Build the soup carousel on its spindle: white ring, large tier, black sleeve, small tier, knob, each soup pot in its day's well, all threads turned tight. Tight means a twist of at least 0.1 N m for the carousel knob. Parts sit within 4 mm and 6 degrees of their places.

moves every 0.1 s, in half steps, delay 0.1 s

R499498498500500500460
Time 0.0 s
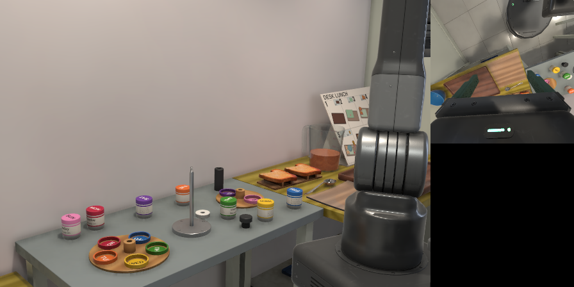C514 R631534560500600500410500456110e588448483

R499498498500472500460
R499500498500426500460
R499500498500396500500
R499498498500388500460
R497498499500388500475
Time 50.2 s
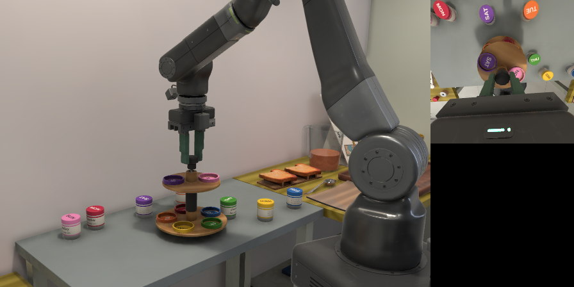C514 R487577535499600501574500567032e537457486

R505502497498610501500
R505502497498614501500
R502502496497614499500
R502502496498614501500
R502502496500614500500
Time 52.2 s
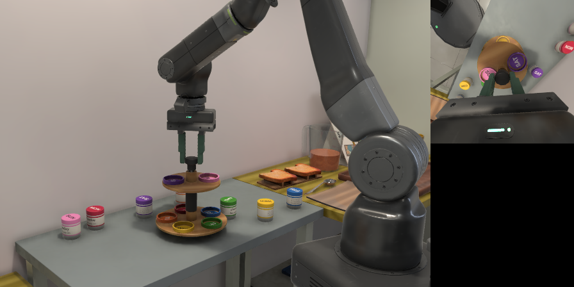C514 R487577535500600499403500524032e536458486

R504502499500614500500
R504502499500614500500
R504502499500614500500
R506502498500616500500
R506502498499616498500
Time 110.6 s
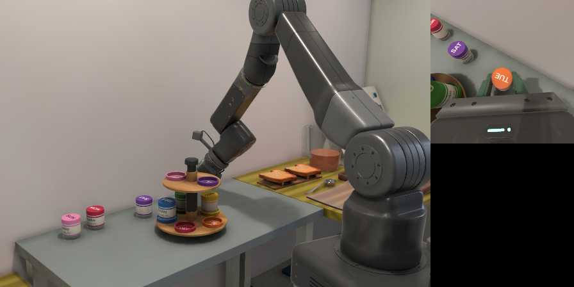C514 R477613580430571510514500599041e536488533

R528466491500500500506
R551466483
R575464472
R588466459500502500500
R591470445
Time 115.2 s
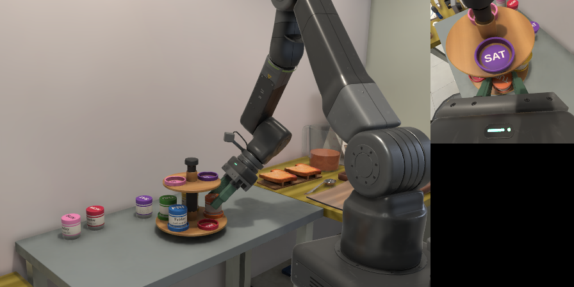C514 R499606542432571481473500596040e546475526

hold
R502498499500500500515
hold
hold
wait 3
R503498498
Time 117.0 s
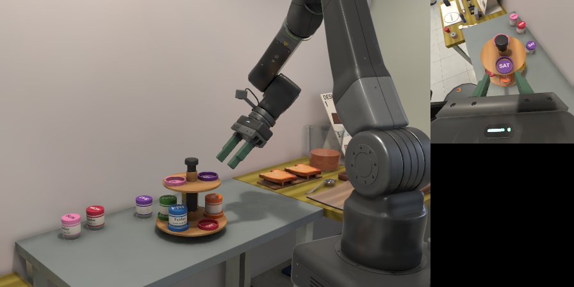C514 R505576543438572469456501590055e557458507

R415450484502490499500
R402466483500494500500
R397484486500498500500
R396500487
R397516489502504499500
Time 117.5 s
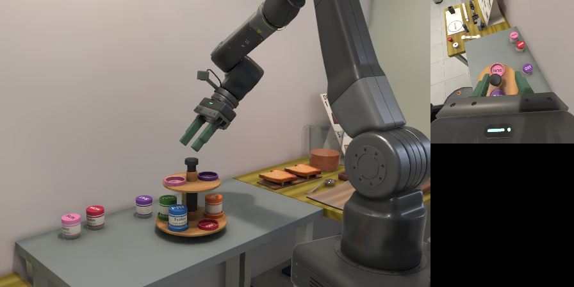C514 R482568540440573466451500587055e550458501

R398526491502506499500
R399536492500508500500
R403544495500510500500
R407552497501514502500
R411558496501514502500
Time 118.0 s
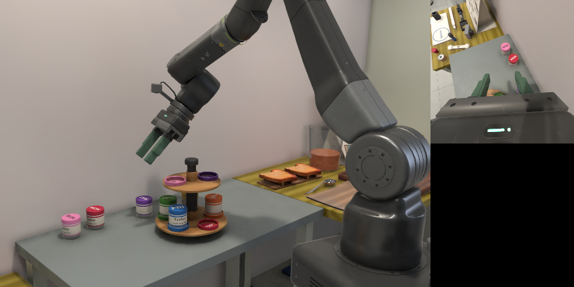C514 R454578538440574470457501590055e533466503

R417566497502514499500
R422572499502516499500
R430576499501516502500
R441576498501514502500
R458568499500512500500
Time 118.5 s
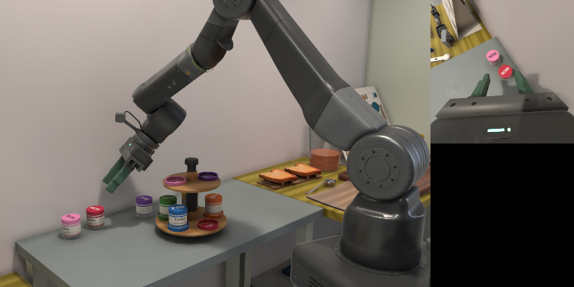C514 R432596537436574479469500595055e516479506

R474550498500508500500
R491526501
hold
hold
hold
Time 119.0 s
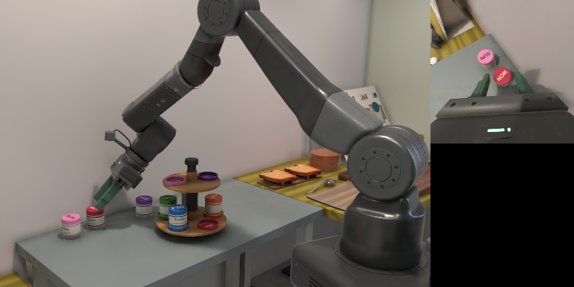C514 R427606537436574482473500596055e508488508

R502498499
hold
R501504497500500500495
R495514496
R492522496
R492526496501500502500
R492524496
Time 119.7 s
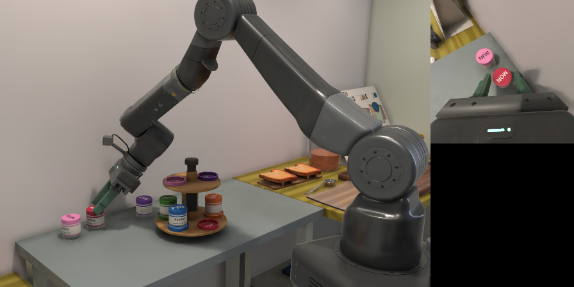C514 R426609536436574482473500596050e507490508

R493520497
R496512498
hold
R502498499
hold
hold
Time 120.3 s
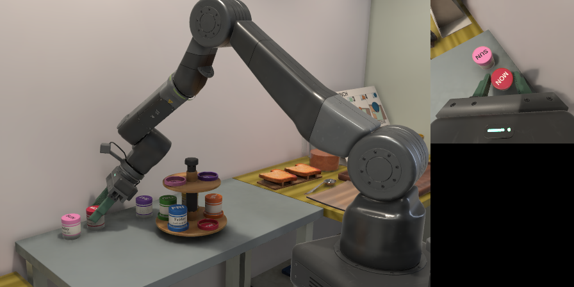C514 R424613536435574482473500596050e504494509

R502498499500502500496
hold
hold
hold
R504498499500500500496
hold
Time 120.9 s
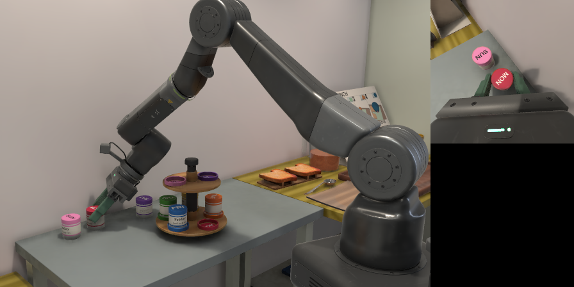C514 R424613536435574483474500597046e504493509

R503498501500500500496
hold
R502488499500498500496
R503470498500498500506
R506448491501498502506
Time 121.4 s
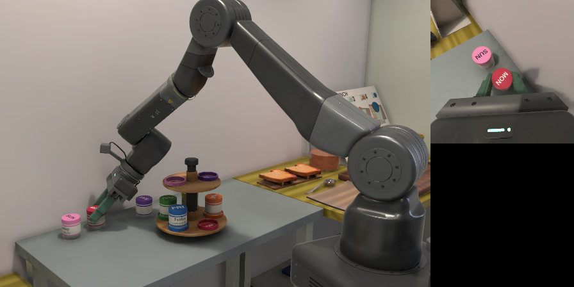C514 R424613536436574482474500596041e504493509

R515434478
R528432460500498500506
R543436442
R560446431
R572456428
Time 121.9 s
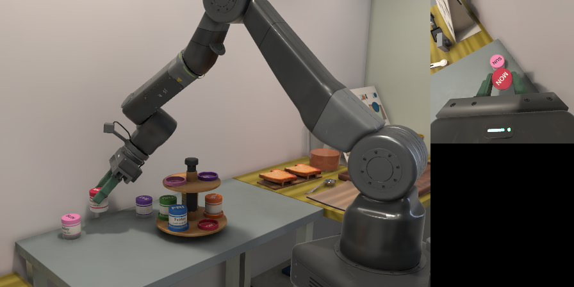C514 R430597528435574482472500596040e512479501

R583468433500504500500
R587478440499508498500
R593484445499512498500
R598490452500518500500
R603494460500524500500
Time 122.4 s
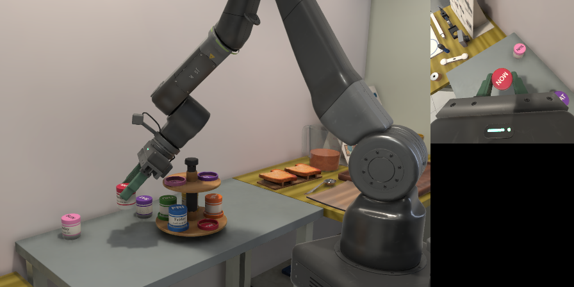C514 R451590511435574486478500598040e527464490

R606498471500528500500
R605502481500530500500
R603506489499534498500
R600510499499536498500
R593512506500538500500
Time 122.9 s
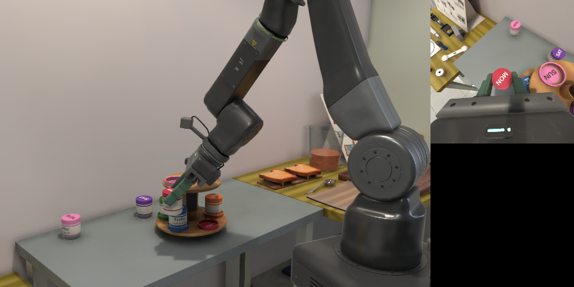C514 R479590504433574504505499600040e542456487

R586514515498538501500
R582518523498536501500
R571522532500536500500
R557524539502534499500
R536524541502528499500
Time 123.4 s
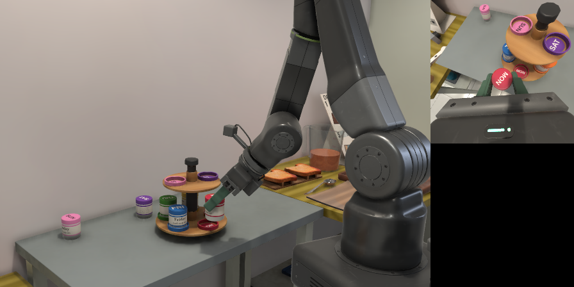C514 R501594509439575525538500592040e549457499

R512522536501520502500
R499518524501512502500
R498508511500506500500
hold
hold
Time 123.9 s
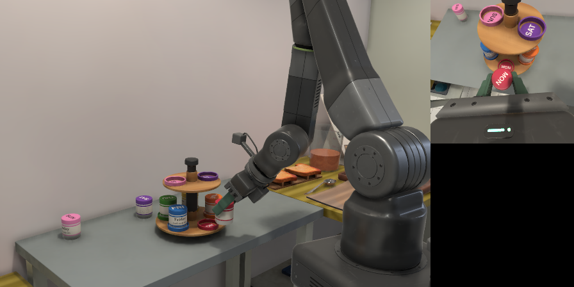C514 R505599517444575535553500585040e546464510

hold
R486504512
R472508526
R462510537501498502500
R464512536
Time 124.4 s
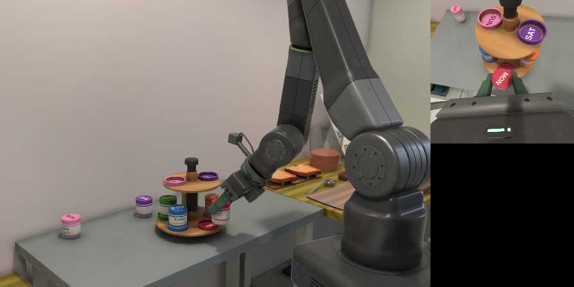C514 R502600519444575535553500585040e545464510

R473512528
R484514515
R494518506
R500522500
R502514499
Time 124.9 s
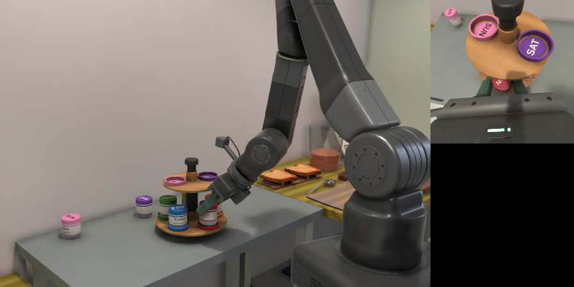C514 R496604526443574535552500585040e540468514

hold
hold
R502498499500500500515
hold
hold
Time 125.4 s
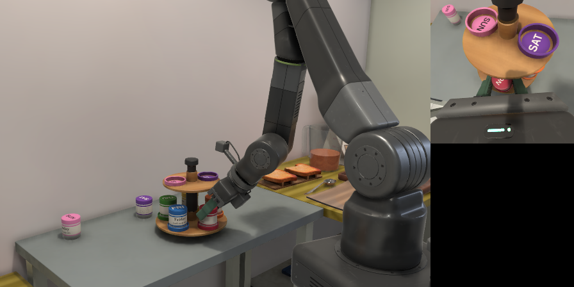C514 R496606526443574535553500585040e539470516

hold
hold
hold
R503496498
R512486492
R522472486500498500500
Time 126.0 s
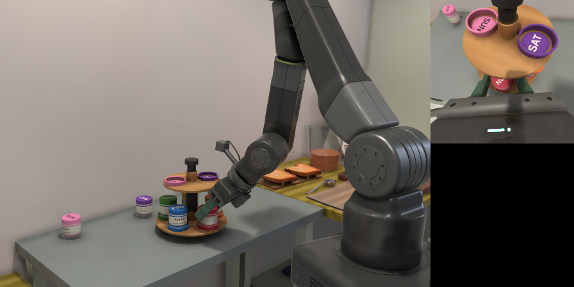C514 R496606525443574535552500585055e539470516

R532456483501492502500
R539446486501488502500
R544442495501486502500
R543442507501484502500
R541444526501482502500
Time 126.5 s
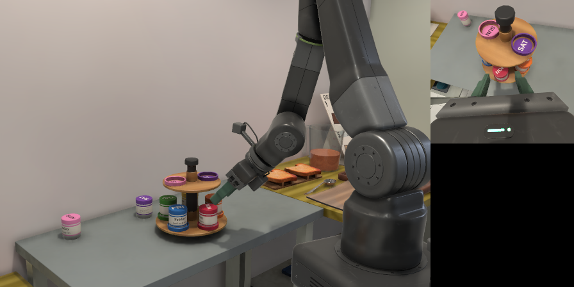C514 R506593523439573530544500590055e552458504

R537446545501480502500
R527450566501476502500
R515456584501474502500
R498466595501472502500
R483476598501470502500
